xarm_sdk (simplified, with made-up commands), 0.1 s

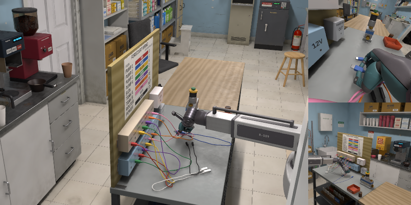R 697 -305 42, 42 -4 -91, -13 -99 -2, 0, tips 17 35 104, 19 59 104, 7 32 71, -8 28 64, -17 31 56. Base. Camera 354 1509 1028, 24 -89 -40, -96 -27 2
arm.set_servo_cartesian([697.1, -305.0, 42.4, -178.7, -24.9, -8.0])
arm.set_gripper_position(0)
arm.move_thumb(17.4, 35.3, 104.5)
arm.move_index(18.7, 59.0, 104.4)
arm.move_middle(6.7, 32.2, 70.7)
arm.move_ring(-7.8, 28.3, 64.2)
arm.move_little(-17.1, 31.1, 56.2)
base.move(0.0, 0.0, 0.0)

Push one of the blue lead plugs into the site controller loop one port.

arm.set_servo_cartesian([697.0, -305.8, 44.6, -178.7, -24.9, -8.0])
arm.set_gripper_position(3)
arm.move_thumb(18.7, 44.2, 99.4)
arm.move_index(21.0, 49.2, 99.3)
arm.move_middle(6.7, 32.1, 71.0)
arm.move_ring(-7.9, 28.3, 63.3)
arm.move_little(-16.6, 31.3, 56.7)
